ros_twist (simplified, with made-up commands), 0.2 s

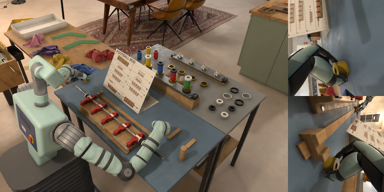R 584 -341 8, 62 0 -79, 0 100 0, 20, tips 12 16 105, 13 60 106, 5 37 63. L 530 410 7, 44 44 -79, -71 70 0, 21, tips 13 -14 105, 13 -59 106, 5 -37 62. Base. Camera -176 -1000 1089, 53 56 -64, 73 -69 0

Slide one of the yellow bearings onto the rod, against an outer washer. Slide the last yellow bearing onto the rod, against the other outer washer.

right_twist: {linear: {x: -0.002, y: 0.001, z: 0.112}, angular: {x: 0.00, y: 0.00, z: 0.00}}
right_gripper: {position: 0.004}
right_thumb: {thumb_x: 0.005, thumb_y: 0.038, thumb_z: -0.009}
right_index: {index_x: 0.001, index_y: -0.042, index_z: -0.010}
right_middle: {middle_x: 0.005, middle_y: -0.001, middle_z: -0.015}
left_twist: {linear: {x: -0.005, y: -0.004, z: 0.108}, angular: {x: -0.06, y: 0.07, z: 0.04}}
left_gripper: {position: 0.005}
left_thumb: {thumb_x: 0.005, thumb_y: -0.034, thumb_z: -0.005}
left_index: {index_x: 0.010, index_y: 0.033, index_z: -0.006}
left_middle: {middle_x: 0.000, middle_y: 0.000, middle_z: -0.010}
cmd_vel: {linear: {x: 0.000, y: 0.000}, angular: {z: 0.00}}
